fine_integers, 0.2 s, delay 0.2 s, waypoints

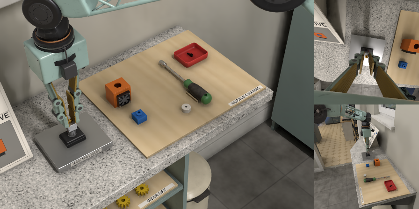R 726 -794 106, 0 0 -100, -100 3 0, 17. Base. Camera 1123 78 1053, -44 -56 -70, -78 62 -1
72614,-79403,10626,21812,-22579,-70,1691,0,0,0

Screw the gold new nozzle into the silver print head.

72643,-79408,10573,21744,-22647,-66,0,-1,-27,4
